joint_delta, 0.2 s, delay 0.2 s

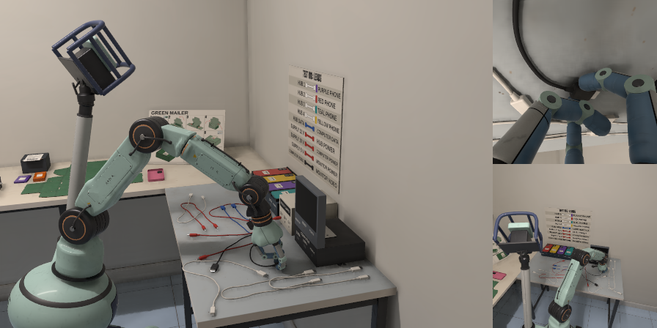R joints 27 22 89 13 44 -21, 534 -247 4, 24 -6 -97, 95 -21 24, 26, tips 0 28 100, 14 5 136, -18 9 138. Torso joints 74. Base. Camera 171 -1407 710, 22 93 -30, 97 -24 -2

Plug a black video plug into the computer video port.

R503481483494535506485t500500501i492501497m506496499 B500500500
